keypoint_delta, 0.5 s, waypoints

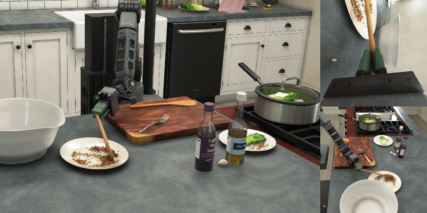R -192 634 1698, -43 32 -85, -14 -95 -29, 11. Camera 1638, 2 33 94, 100 -5 0

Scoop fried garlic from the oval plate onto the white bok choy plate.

R527462490456499532454522540
